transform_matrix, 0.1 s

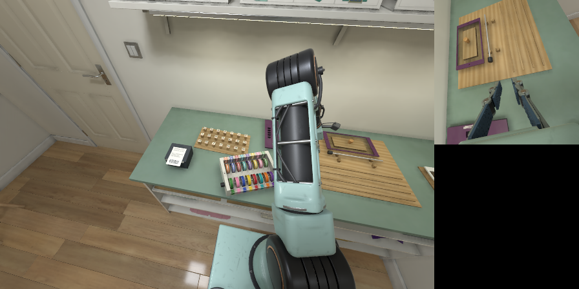R 581 -245 933, 10 -50 -86, -100 -5 -9, 29. Base. Camera -6 151 1563, 62 13 -78, 20 -98 0
matrix: -0.001 -0.995 0.099 0.581 -0.866 -0.049 -0.498 -0.245 0.500 -0.086 -0.862 0.933; gripper: 0.029
base: 0.000 0.000 0.000

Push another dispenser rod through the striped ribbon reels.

matrix: -0.028 -0.995 0.096 0.607 -0.862 -0.025 -0.506 -0.292 0.506 -0.097 -0.857 0.926
